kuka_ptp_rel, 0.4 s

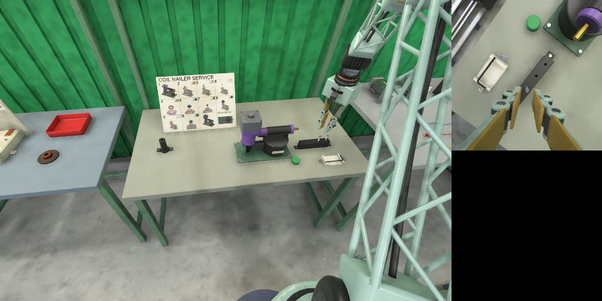R joints 28 48 93 0 40 33, 776 -389 140, -1 1 -100, 87 49 -1, 25. Torso joints 146. Camera 59 200 815, 67 -9 -73, -13 -99 0

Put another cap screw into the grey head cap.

PTP_REL {A1 -0.19, A2 1.25, A3 0.39, A4 -0.64, A5 -1.74, A6 1.67}
